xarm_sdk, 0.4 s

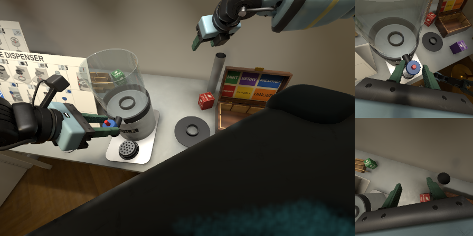R 535 -351 281, 58 -6 -81, -11 -99 -1, 65. L 418 40 215, 19 -60 -78, -95 -31 1, 45. Base. Camera 153 -34 546, 49 -27 -83, -48 -88 0
right.set_servo_cartesian([535.4, -350.8, 280.9, -179.5, -35.7, -6.9])
right.set_gripper_position(502)
left.set_servo_cartesian([417.7, 40.1, 215.0, 179.6, -39.1, -71.6])
left.set_gripper_position(348)
base.move(0.0, 0.0, 0.0)

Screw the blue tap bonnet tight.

right.set_servo_cartesian([535.5, -350.5, 280.3, -179.5, -35.6, -6.9])
left.set_servo_cartesian([416.2, 40.6, 214.1, 179.7, -38.7, -48.4])
base.move(0.0, 0.1, 0.0)
